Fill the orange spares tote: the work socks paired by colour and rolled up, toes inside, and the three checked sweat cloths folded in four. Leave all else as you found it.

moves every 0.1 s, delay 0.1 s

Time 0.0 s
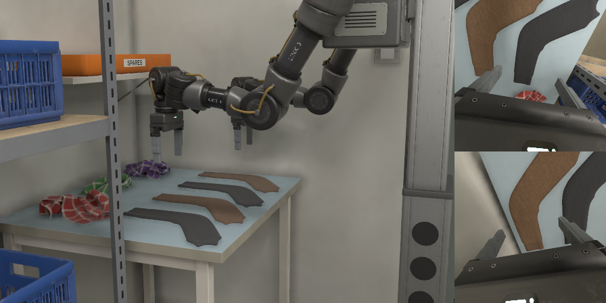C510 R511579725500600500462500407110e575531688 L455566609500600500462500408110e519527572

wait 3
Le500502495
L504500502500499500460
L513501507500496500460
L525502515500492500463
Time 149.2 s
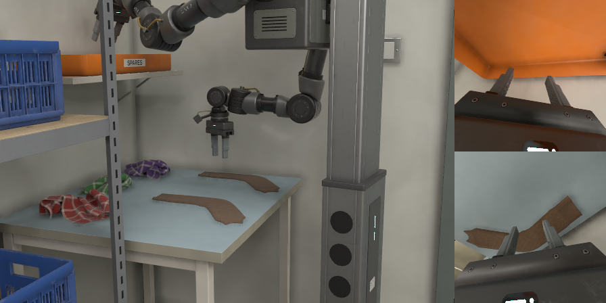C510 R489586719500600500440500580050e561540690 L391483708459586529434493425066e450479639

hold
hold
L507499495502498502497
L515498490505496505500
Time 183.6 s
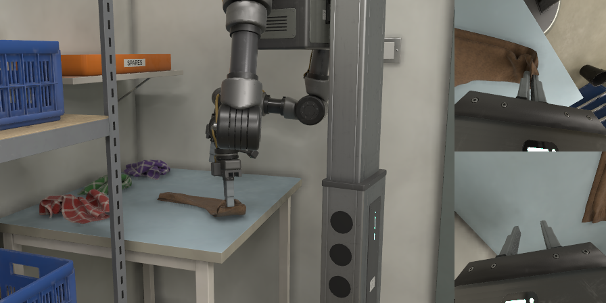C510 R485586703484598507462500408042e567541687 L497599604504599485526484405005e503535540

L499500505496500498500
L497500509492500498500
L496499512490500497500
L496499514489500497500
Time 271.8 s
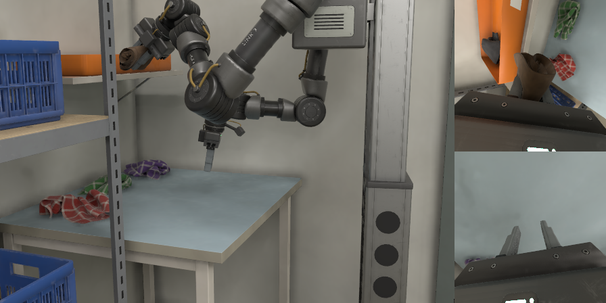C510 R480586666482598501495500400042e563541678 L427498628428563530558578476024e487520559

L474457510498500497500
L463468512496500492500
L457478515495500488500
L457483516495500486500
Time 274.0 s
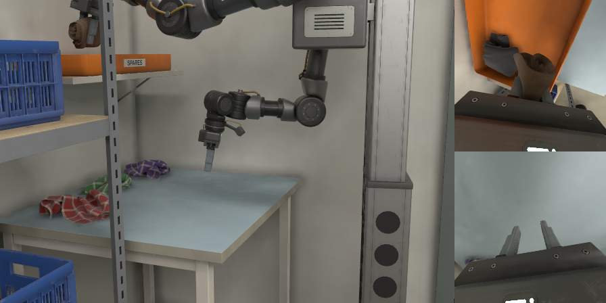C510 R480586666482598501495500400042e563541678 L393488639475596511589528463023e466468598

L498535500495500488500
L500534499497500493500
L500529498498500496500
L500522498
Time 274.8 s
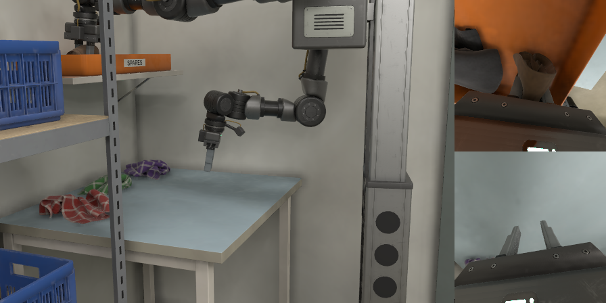C510 R480586666482598501495500400042e563541678 L392506638490599504592511462023e465460600

hold
hold
L500500500500500500533
hold
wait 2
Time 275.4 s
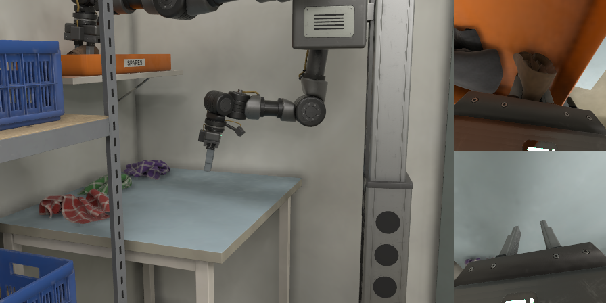C510 R480587666482598501495500400042e563541678 L392506639490599504592511462031e465460600

hold
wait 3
L500500500
hold
hold
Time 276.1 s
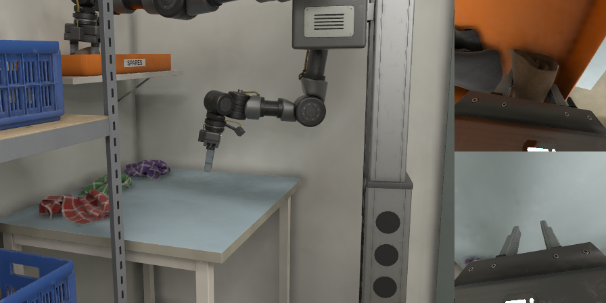C510 R480586666482598501495500400042e563541678 L392506639490599504592510462056e465460600

L500494500500500501508
L501488500
L501479499501500502500
L501474499501500502500
L501471500502500505500
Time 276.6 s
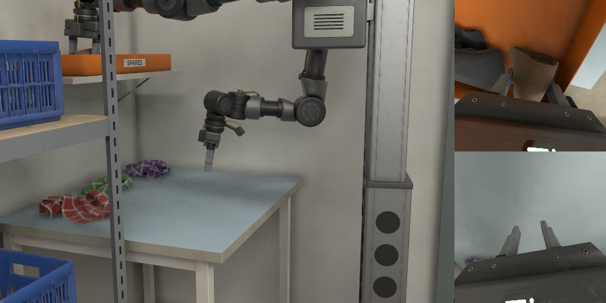C510 R480587666482598501495500400042e563541678 L392501639488599505592513462064e465461600

L501470500503500507500
L503471501504500510500
L503471501505500512500
L507474501506500513500
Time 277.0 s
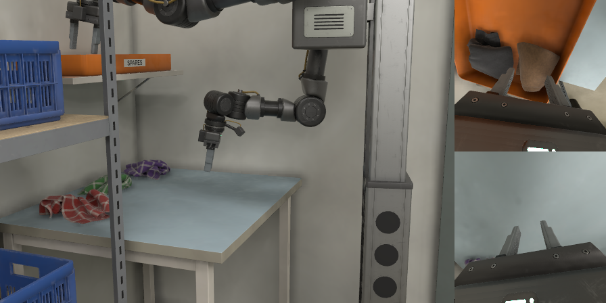C510 R480587666482598501495500400042e563541678 L392490639480598508590522463064e466466599

L510476500506500514500
L511482499505500512500
L511488499504500510500
L508493500502500506500
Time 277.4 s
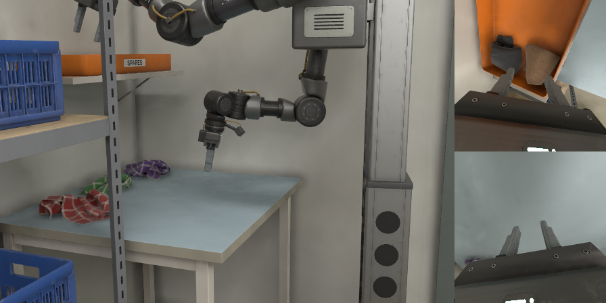C510 R480586666482598501495500400042e563541678 L396480639461591516584542466064e468479595

L505496500501500504500
hold
hold
hold
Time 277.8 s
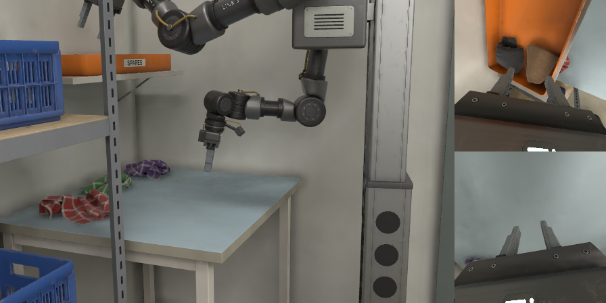C510 R480586666482598501495500400042e563541678 L398479639456588518582547466064e468481594

hold
hold
L505500498502500504486
L511500495503501508500
L520500491504501513500e512538484
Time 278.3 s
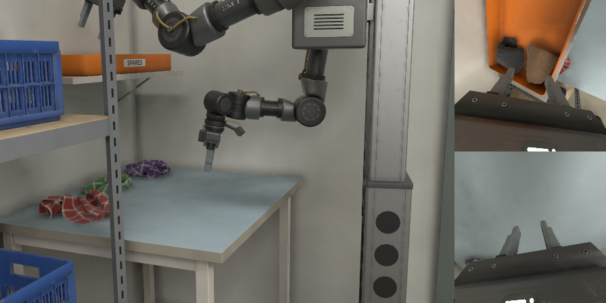C510 R480587666482598501495500400042e563541678 L399479638454587519580550467062e469482594

L526500489505502516500e515543479
L531505487503504517500
L534511486500507516500
L536517485497509515500
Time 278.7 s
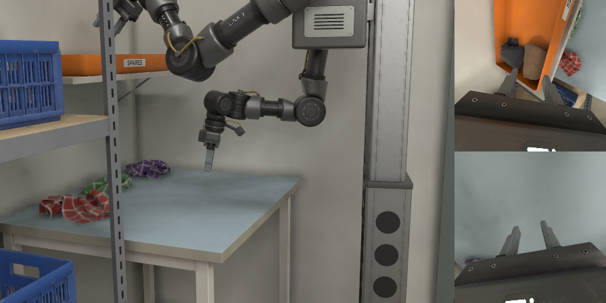C510 R480586666482598501495500400042e563541678 L411480633436573526564569465050e475502582

L537521485495510515500
L534526485492511513500
L528530487490512510500
L520537489488513506500
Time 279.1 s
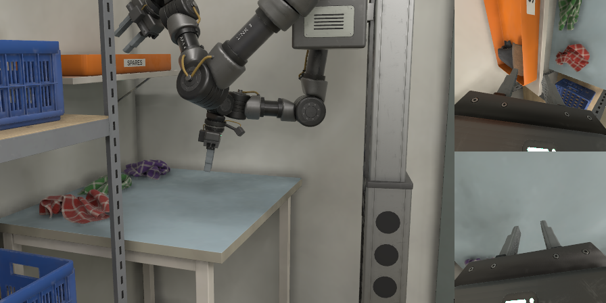C510 R480586666482598501495500400042e563541678 L423488628428563529547575453050e482513571

L514542491486513504500
L511545492485512503500
L511545492485512503500
L510544491485512502500
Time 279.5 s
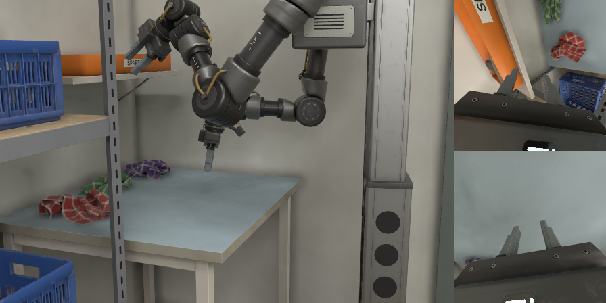C510 R480587666482598501495500400042e563541678 L429507624430565529531565431050e493525558

L509542491485512500500
L505538492485512497500
L501535493486512495500
L499534494486511493500
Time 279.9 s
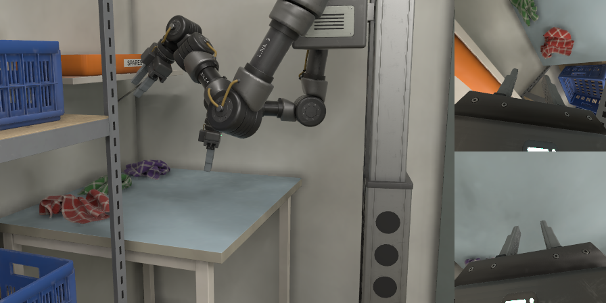C510 R480586666482598501495500400042e563541678 L431522621436572527520549415050e503531558

L499534493486511493500
L499533492485511492500
L499532491486511492500
L498531492486511493500
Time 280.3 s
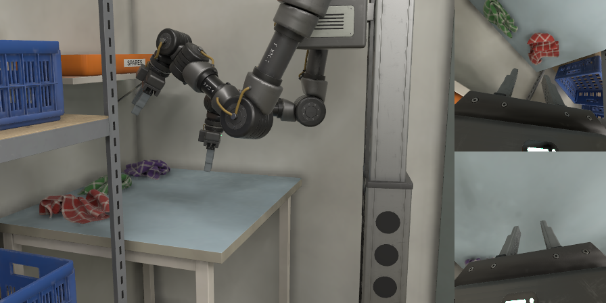C510 R480586666482598501495500400042e563541678 L431534619446582522511532406050e508532562

L498533492486511493500
L493538493487512492500
L487544494488513491500
L482547494489513491500
